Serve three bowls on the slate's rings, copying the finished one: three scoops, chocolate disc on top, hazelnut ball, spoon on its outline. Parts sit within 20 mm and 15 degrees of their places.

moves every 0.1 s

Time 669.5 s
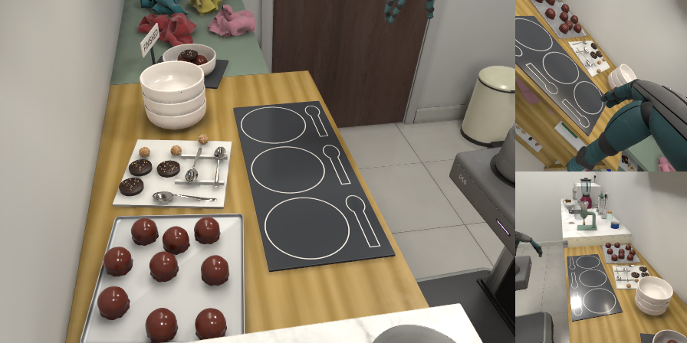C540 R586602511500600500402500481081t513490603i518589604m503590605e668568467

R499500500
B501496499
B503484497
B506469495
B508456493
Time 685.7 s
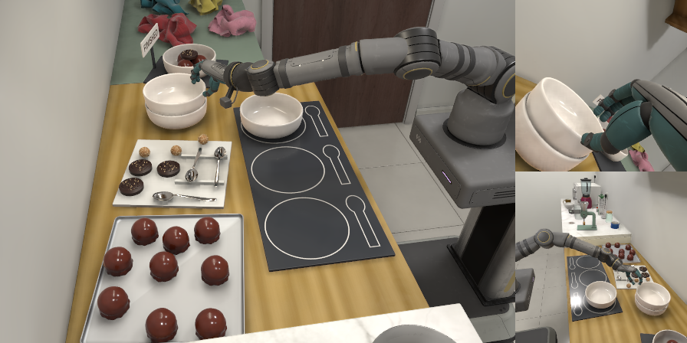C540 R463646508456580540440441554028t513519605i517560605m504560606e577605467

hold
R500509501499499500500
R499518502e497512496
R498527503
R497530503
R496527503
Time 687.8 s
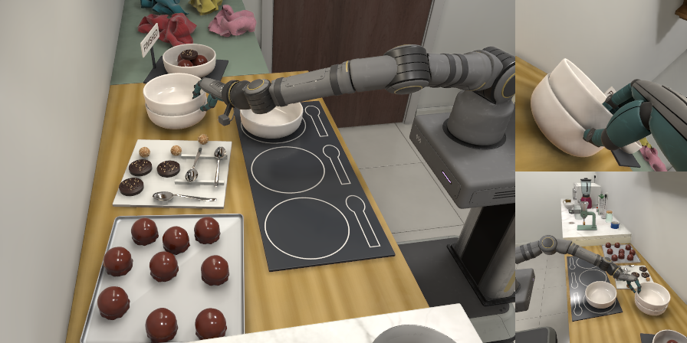C540 R461659510456581539440441554012t513524605i518547606m504550606e574614468

Rt501509498i500496498m500496499
Rt501515496i500493497m500495498
Rt502517494i499491496m500493497
hold
R500500501500500500500i499491497m500493497
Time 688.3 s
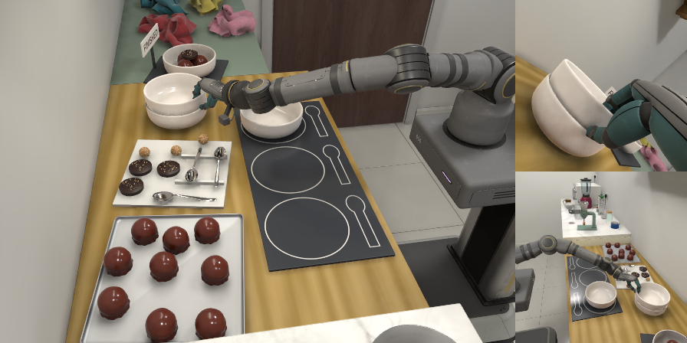C540 R461659510456581538439441554005t512529604i517545604m503548606e574613468

hold
hold
hold
R500492500
R501484499
R509474493
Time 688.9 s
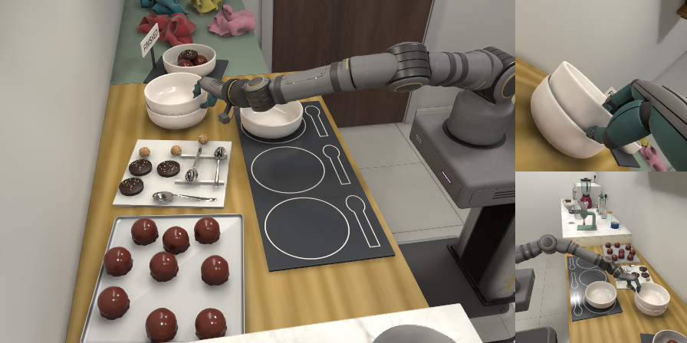C540 R462658510456582538439442554003t512529604i517544604m503547605e574612468

R519469485t503515495
R532471473e529468466
R543477465e538470458
R550484460e544474455
R553489458
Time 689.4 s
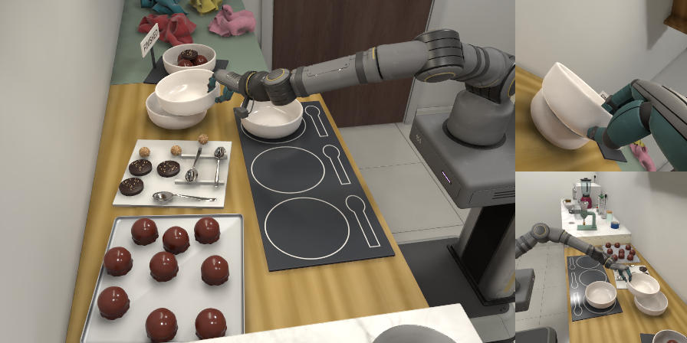C540 R472648501456581538439442554003t510529604i517544604m503547605e586600456

R554492458
R554494457t506516495
R554495457
R554496457e550485479
R554496457e550486484
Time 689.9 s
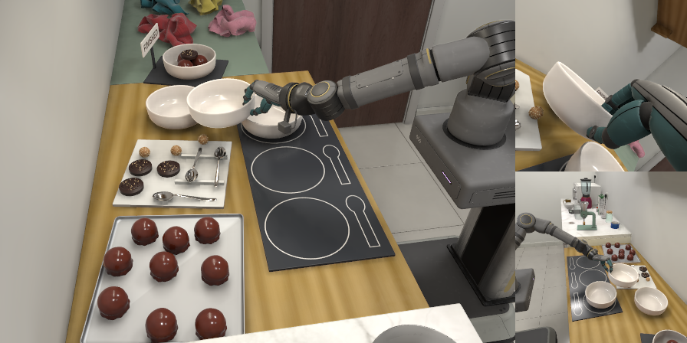C540 R496646481456581538439442554003t511529604i517544604m503547605e606591444

R554496457e549487488
R554497457
R553498457
R552503458
R549510460e535497497
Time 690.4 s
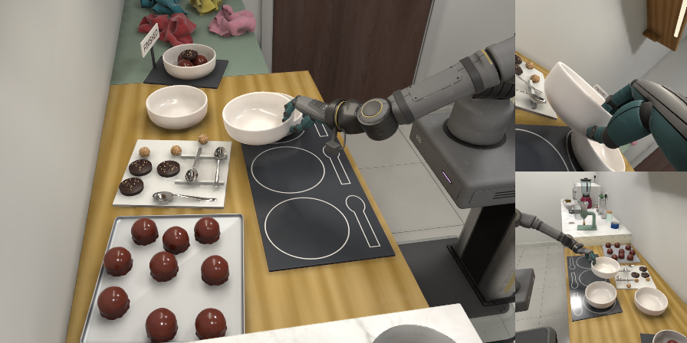C540 R518645463456581538439442554003t511529604i517544604m503547605e625585441

R543519465e528506492
R535527472
R524533481
R514535489
R506533495
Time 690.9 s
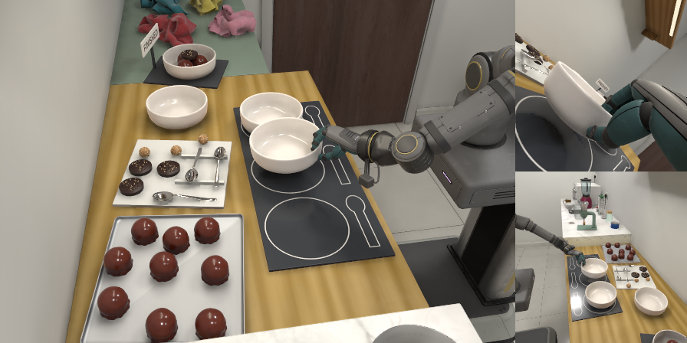C540 R531656451456581538439442554003t511529604i517544604m503547605e632589437

R502529498
R501522500e499518489
R500516501
R500509501
R500504501
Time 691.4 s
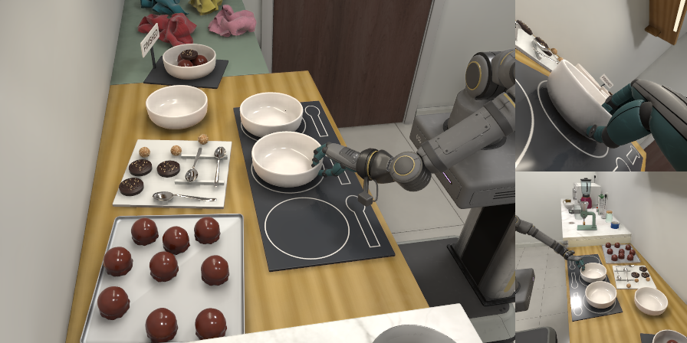C540 R532666451456581538439442554002t512530604i517543604m503547605e631596433

hold
hold
R500500501t502508498i500496499m500497499
Rt499500500i500499500m500500501
Rt500499500i500501500m500501500
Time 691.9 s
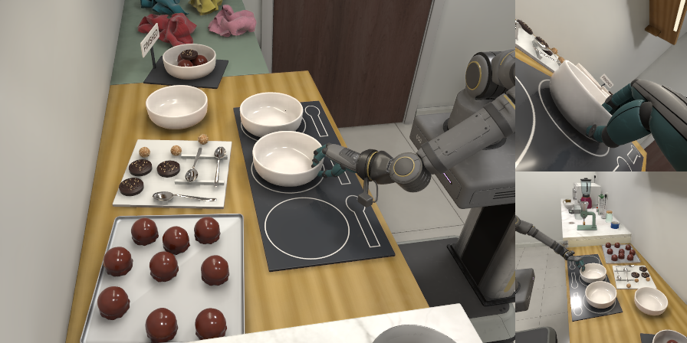C540 R532666451456581538439442554003t512530604i517544605m503547605e631596433

Rt500498500m500502500
Ri500502499m500503499
Rt500497500i500502500m500503500
Rt501491500i500512500m500509500
Ri500512501m500509500
Rt500495500
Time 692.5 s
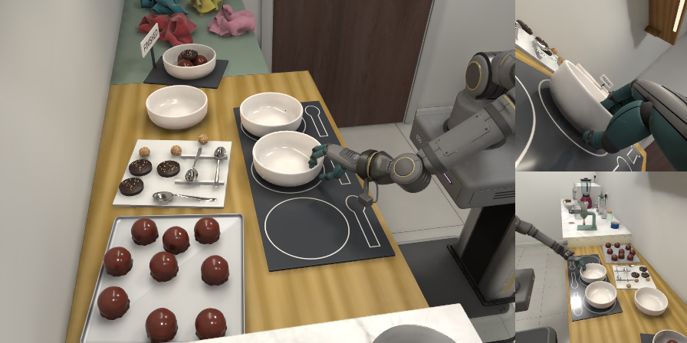C540 R532666451456581539439441554021t513522604i517554605m503556606e632596433

hold
hold
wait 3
R500491500
R500481500
R498467502
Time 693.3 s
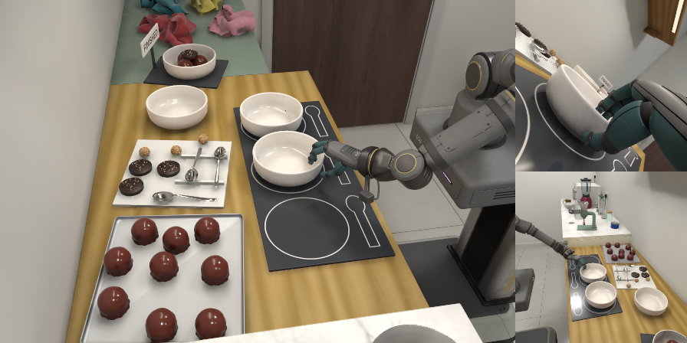C540 R532664450456581539439441554026t512520604i517558605m503559605e632595434

R494457506
R480456517e495478516
R466463529t500499500i500501500m501501500e484486512
R453477539e473498505
R447489545e463506501
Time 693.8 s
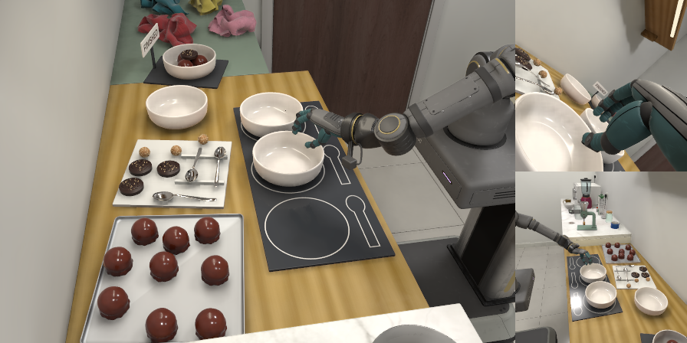C540 R521648460456581539439442554027t512520604i517559605m504560605e628587439

R445499547e457513499
R444505547e453518500
R444508548e450521503
R443509548e448523507
R444509548e447523513
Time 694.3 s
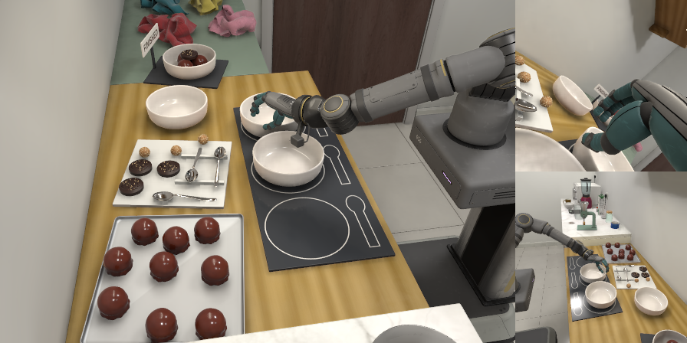C540 R500650477456581539440441554027t512519604i517559605m504560605e609593440

R443509548e447523519
R444510547e447523526
R444510547e448524533
R445510547e450525539
R446509545e453526545
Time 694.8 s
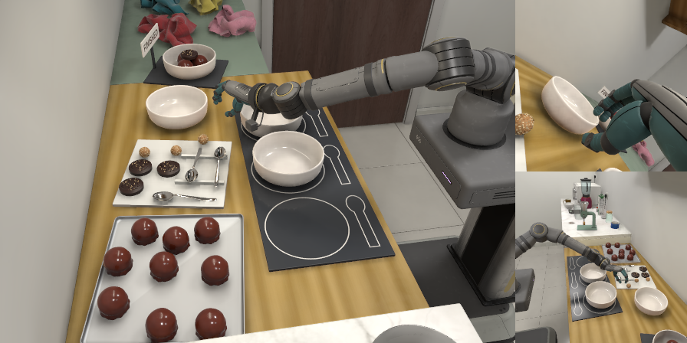C540 R475654498456581539439441554027t512519604i517559605m504560605e587603452

R454508539e460524544
R464507531e470521538
R478504520e481515525
hold
hold
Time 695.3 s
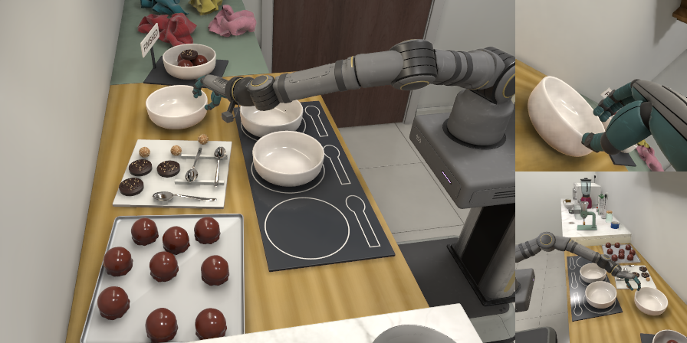C540 R464656508456581539439441554027t512519604i517559605m504560605e576610466

hold
hold
R499509500500500500500
R499518501
R498526502
R497528503
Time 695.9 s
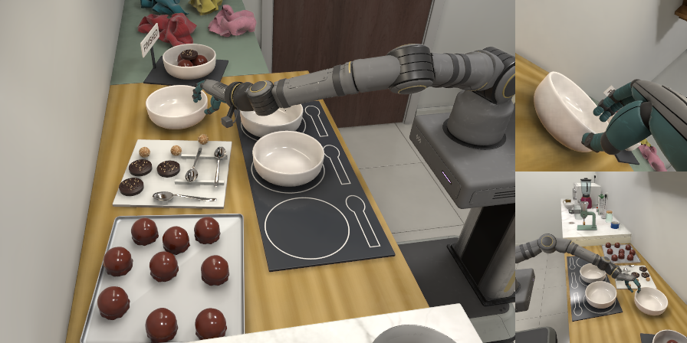C540 R463660509456581539439441554027t512519604i517559605m504560605e575613466

R496525504
R496520504
R497512503
hold
hold
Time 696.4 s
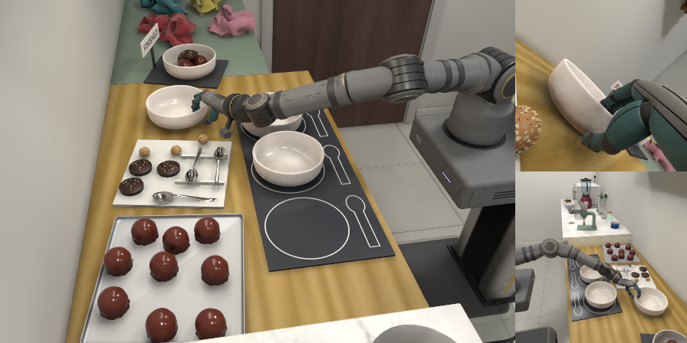C540 R462668510456581539439441554027t512519604i517559605m504560605e573619468

Rt500503500i500497500m500497500
Rt500505500i500495500m500495500
Rm500495500
Rt500504500i500495500m500495500
Rt500504500i500495500m500495500
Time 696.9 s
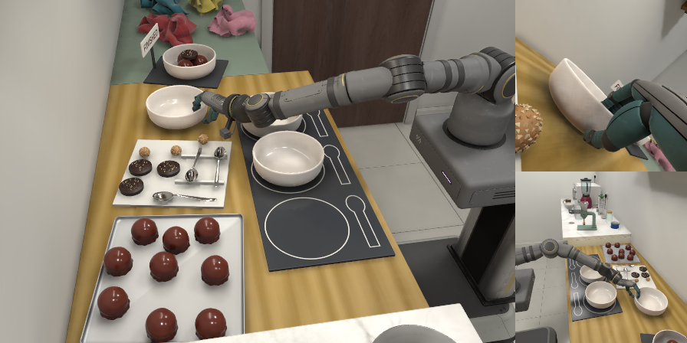C540 R462668510456581539439441554019t512524604i517555605m504555605e573619468

Ri500495500m500495500
Rt500504500i500494500m500494500
Rt500504500i500494500m500494500
Rt500504500i500494500m500494500
Rt500502500i500494499m500500499
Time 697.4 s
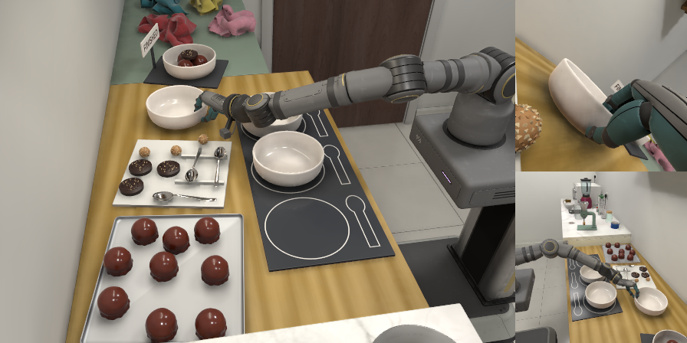C540 R462668510456581539439441554006t512528605i517547606m504547606e573619468

Rt501506498i500496498m500498498
Rt502512496i500493497m500497498
Rt502517494i499491496m500494498
hold
Rm500493497
Ri500492497m500494497
hold
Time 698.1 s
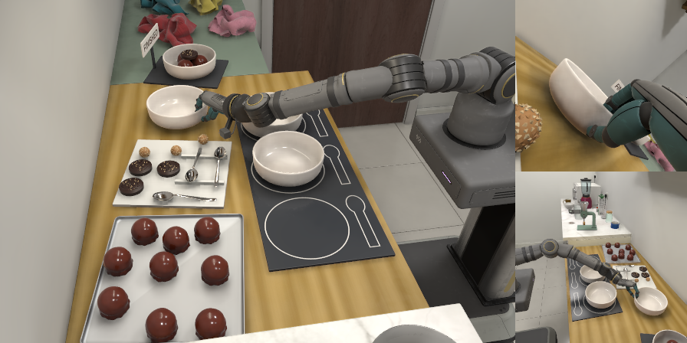C540 R462668510456581539439442554002t512530604i517544605m504546605e573619468

hold
R500491500
R501482498
R508472491
R517466480501498501500e518472474
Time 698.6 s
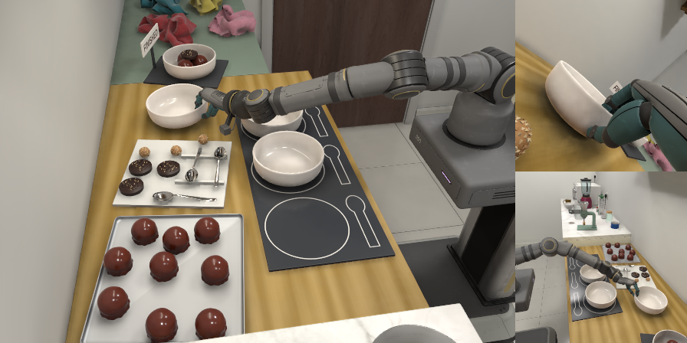C540 R462664509457582538439442554003t511529604i517543605m503546605e574615467

R528467467501497501500e528468462
R536471456500495501500t505516494i499493497e537470454
R541477450500495501500e542473455
R544482448500495501500e546477457
R545486447500495501500
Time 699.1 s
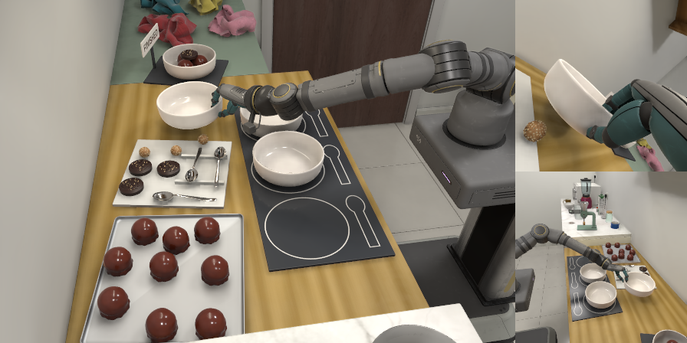C540 R474654494454581536436442550003t511529604i517543604m503546605e588603450

R546488447501495500500
R545489446501495500500
R545489446501495500500e549483479
R545489446500495501500
R545489446500495501500
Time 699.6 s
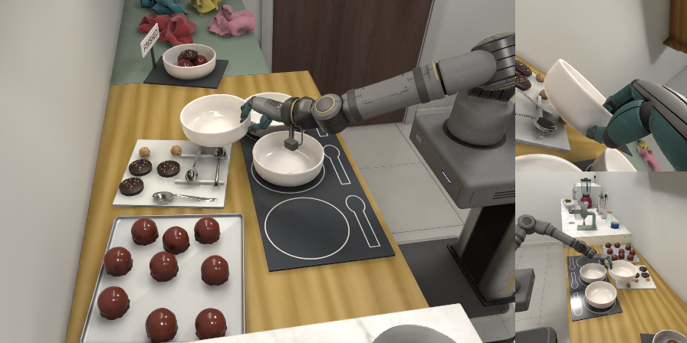C540 R494649469452582532432442545003t511529604i517543604m503546605e608595440

R545488446500495501500t505517494i500494498
R545488446501495501500e544485496
R545489446501495501500e541487499
R545489446501495501500e539489501
R545489446500495501500e535489505
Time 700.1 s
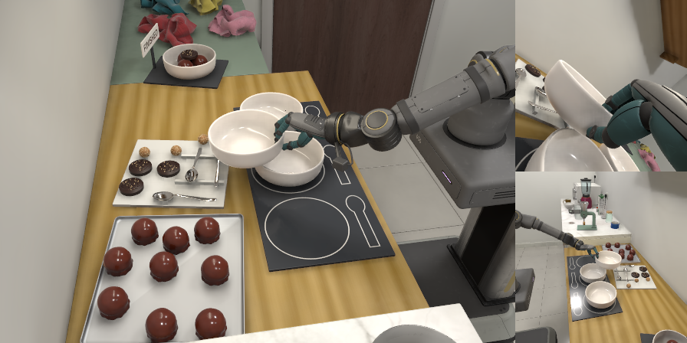C540 R510646448449581529429442540003t511529604i517544605m503546605e625588438

R545488446500495501500e532490506
R544489446500494501500e529492505
R544492446500494500500e526496504
R543500447500494500500
R541510450500495501500
